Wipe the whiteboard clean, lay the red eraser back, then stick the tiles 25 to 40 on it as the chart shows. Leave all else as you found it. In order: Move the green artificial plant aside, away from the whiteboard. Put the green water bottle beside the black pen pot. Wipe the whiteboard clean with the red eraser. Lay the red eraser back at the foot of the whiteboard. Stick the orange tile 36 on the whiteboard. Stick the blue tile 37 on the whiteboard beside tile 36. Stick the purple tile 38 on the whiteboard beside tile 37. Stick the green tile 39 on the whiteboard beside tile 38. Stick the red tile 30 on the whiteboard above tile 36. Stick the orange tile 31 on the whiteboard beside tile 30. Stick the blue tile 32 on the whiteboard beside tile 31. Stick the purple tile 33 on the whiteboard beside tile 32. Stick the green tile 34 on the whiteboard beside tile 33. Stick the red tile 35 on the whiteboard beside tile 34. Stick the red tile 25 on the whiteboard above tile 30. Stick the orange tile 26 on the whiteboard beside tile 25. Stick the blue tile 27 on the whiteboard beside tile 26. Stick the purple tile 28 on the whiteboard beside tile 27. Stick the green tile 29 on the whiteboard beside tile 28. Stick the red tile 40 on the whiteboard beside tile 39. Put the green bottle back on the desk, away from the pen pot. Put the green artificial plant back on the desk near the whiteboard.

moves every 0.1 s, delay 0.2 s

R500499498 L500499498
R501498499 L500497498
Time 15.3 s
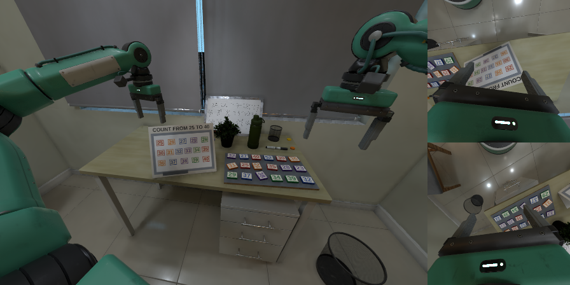C530 R577544328499600500410499543110e627502250 L438550379500600500410500543110e377521313 E526531

R501494499e500496502 L501493499e502494501
R501489498e500490502 L501488499e502488501
R500484498e500485502 L501484498e501483501
R500480498e500481502 L500480498e501480501
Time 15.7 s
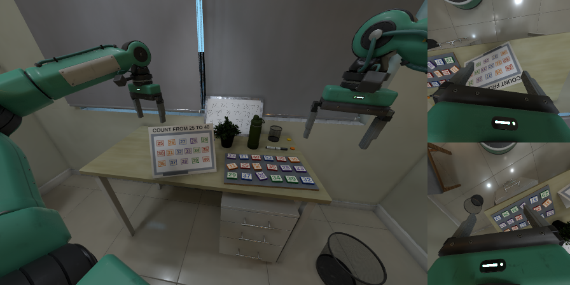C530 R578544328499600500410499543110e627502250 L438549379500600500410500543110e377521313 E526531

R500476499e499478502 L500475498e502477501
R501473499e498478502 L500472498e503475501
R501474498e498479502 L501473499e503476501
R500477498e499480502 L501476499e503478502
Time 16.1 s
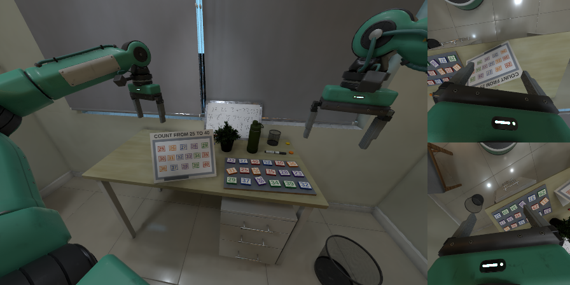C530 R578543328499600500410499543110e626502250 L437548379500600500410500543110e377521313 E526531

R500479498e499480502 L501478499e502479502
R500480499e500481502 L500480499e501480501
R501479499e500481502 L500479498e501479501
R501478498e500480502 L500478498e501478501
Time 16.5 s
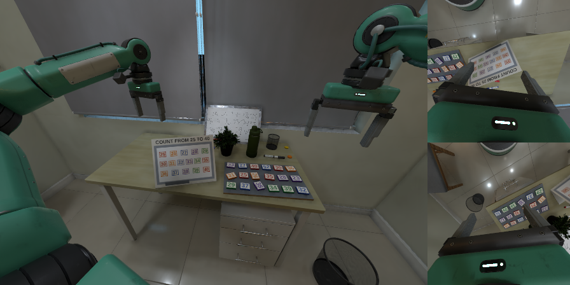C530 R577542328499600500410499543110e626502250 L438548379500600500410500543110e377520313 E526531

R500477498e500479501 L501477498e502477501
R500479498e500480502 L501478498e502478501
R501480498e499480502 L501478498e502479501
R501480499e500481502 L500480499e501480501
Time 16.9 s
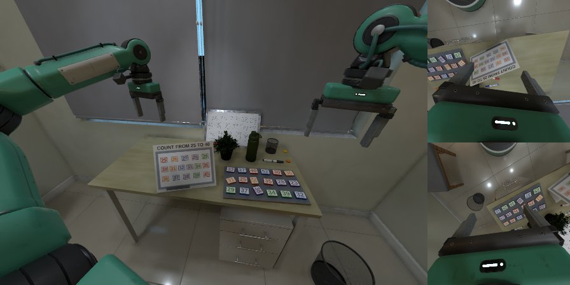C530 R577542328499600500410499543110e626502250 L438548379500600500410500543110e377520313 E526531

R500478499e499480502 L500478499e502478501
R500479498e500481502 L500479498e502479501
R501479498e500481502 L501478498e502479502
R501479498e500480502 L501478498e502478502
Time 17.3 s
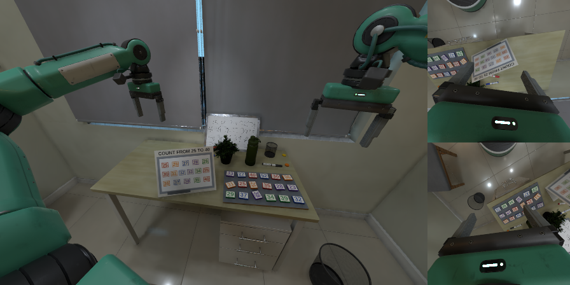C530 R577542328499600500410499543110e626502250 L437548379500600500410500543110e377520313 E526531

R501478498e499479502 L501477498e502477501
R500478498e499480502 L500478498e502478501
R500479498e499481502 L500479498e502479502
R500481498e500482502 L501480498e501480502
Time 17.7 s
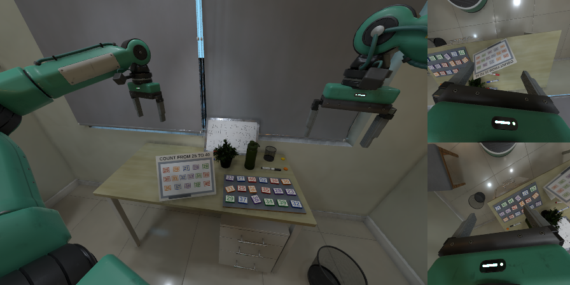C530 R577542328499600500410499543110e626502249 L437548379500600500410500543110e377520313 E526531

R501485499e501482502 L501484498e501481502
R501489499e501487502 L501489499e500485501
Re500494502 L500494499
R501498498 L500497498
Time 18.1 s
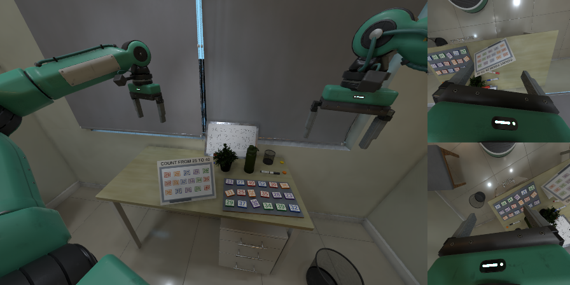C530 R577544328499600500410499543110e627502250 L438550379500600500410500543110e377521313 E526531

hold
hold
hold
hold
B502502502
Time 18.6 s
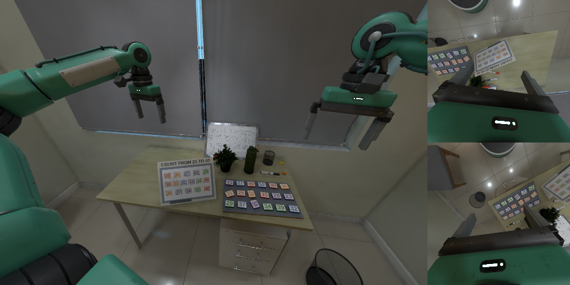C530 R577544328499600500410499543110e627502249 L437550379500600500410500543110e377521313 E526531

B508507508
B516513516
B523519523
B529525530
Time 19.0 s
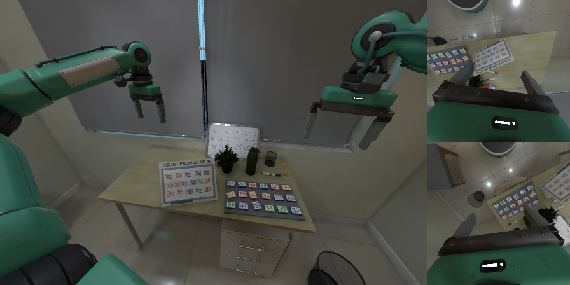C530 R577544329499600501410499543110e626503252 L437549379499600500410499543110e376521315 E526531

B535531537
B540536542
B544540546
B547543550
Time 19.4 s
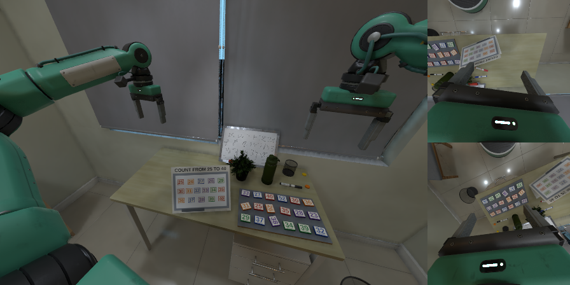C530 R577544328499600500410499543110e626502250 L437550379499600500410499543110e376521313 E526531

B549545552
B550546553
B550546554
B550545554
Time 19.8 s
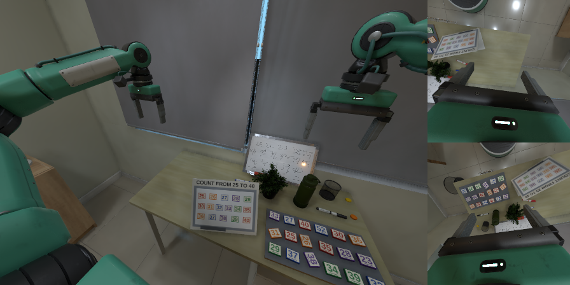C530 R577544328499600500410499543110e626502249 L437550379500600500410500543110e376521312 E526531

B548544551
B545541548
B541537544
B537533539
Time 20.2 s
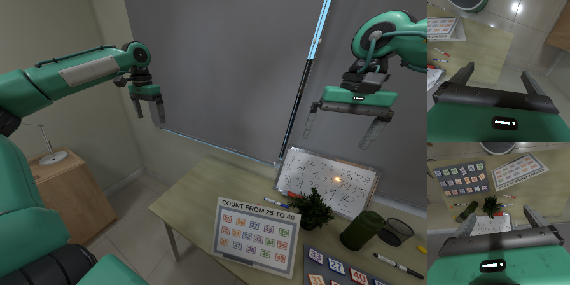C530 R577544328499600500410499543110e627502249 L437550378500600500410500543110e377521312 E526531

B532528533
B526522526
B518516519
B511510512
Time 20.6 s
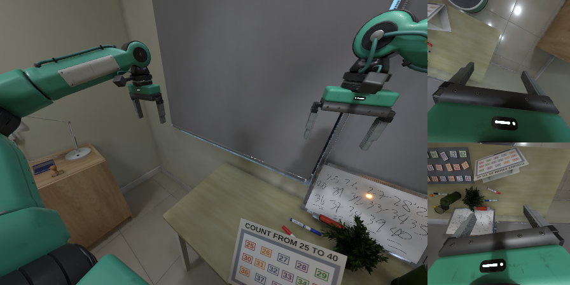C530 R578544327499600500410500543110e627502248 L438550378500600500410500543110e377521311 E526531

hold
hold
hold
hold
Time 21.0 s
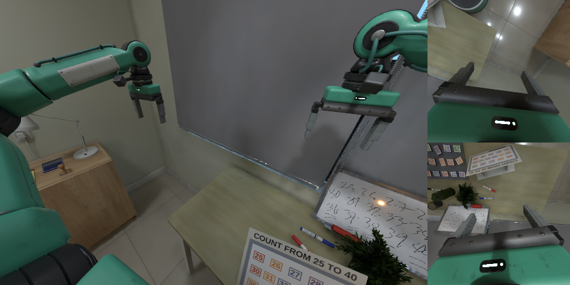C530 R578544327499600500410499543110e627502248 L438549378500600500410500543110e377521312 E526531

hold
hold
hold
hold
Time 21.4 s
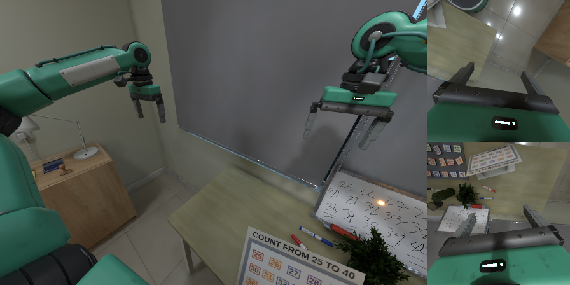C530 R577544328499600500410499543110e627502249 L437550379500600500410500543110e377521312 E526531

hold
hold
E498500
E483503
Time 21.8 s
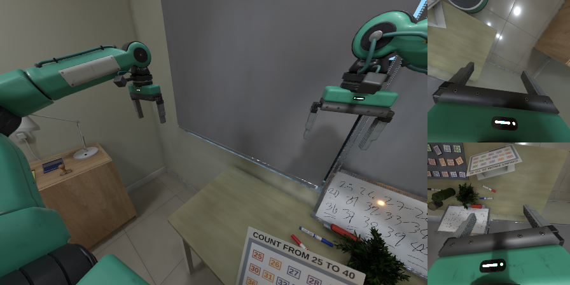C530 R578544328499600500410499543110e626502250 L437549379500600500410500543110e377521313 E526531

E457508
E425515
E394521
E369525
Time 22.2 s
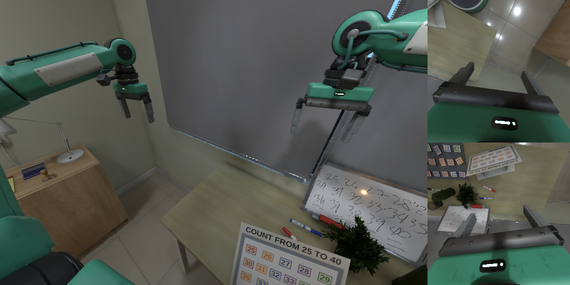C532 R561543338499600500404499529110e621501268 L415549367500600500404500529110e365520293 E518532

E353528
E347529
E352528
E366526
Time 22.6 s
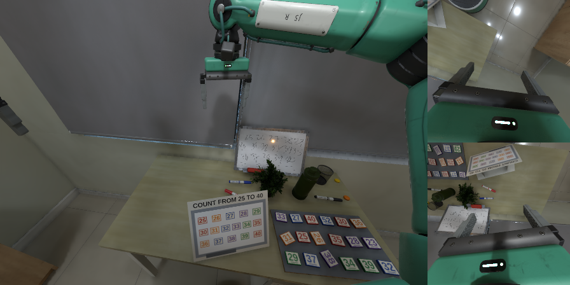C538 R486540353499600500405499469110e576499329 L349546294500600500405500469110e350518204 E483539

E390521
E422515
hold
hold
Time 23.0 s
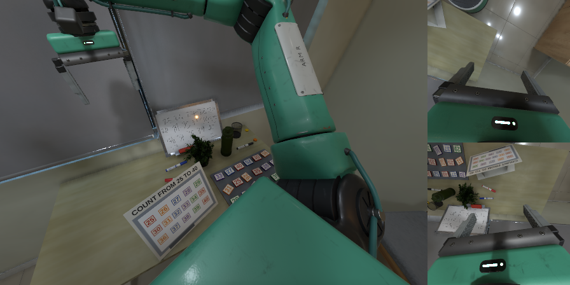C544 R425538329500600499433499426110e515496353 L336544211500600500433500426110e381515133 E454545

hold
hold
hold
hold
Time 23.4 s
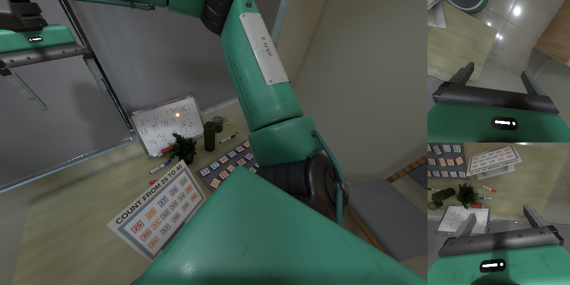C545 R419538324500600499438499422110e506496354 L337543200500600500438500422110e388515125 E450545

hold
R504504504500502500460
R508510509500504500460
R513520517500507500460
R517529524500511500474
R521538530500514500500e522516517
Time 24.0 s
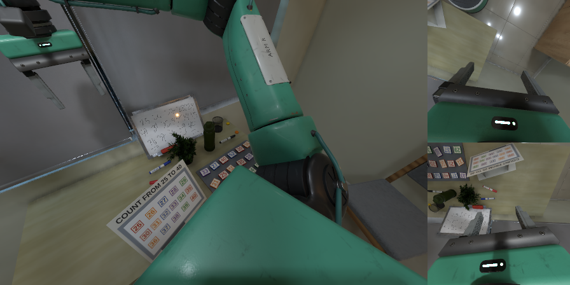C545 R421543328500600500433500426057e510498357 L337544200500600500438500422110e388515126 E450545

R524543533500516500500e525518518
R525545535500516500500e526521518
R524545535500516501500e525522517
R524545535500517500500e524522515
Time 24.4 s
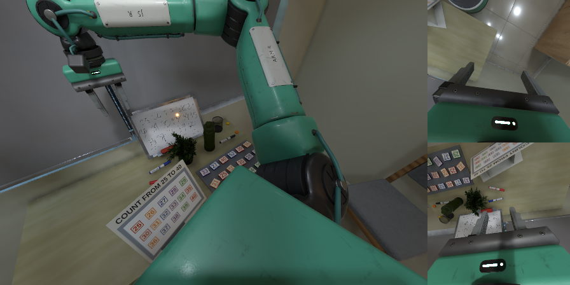C545 R430561342500600499418500443050e520506365 L337543200500600500438500422110e388515125 E450545

R525545535500517500500e523522513
R524545535501516500500
R524545535501516500500
R524545535500517500500
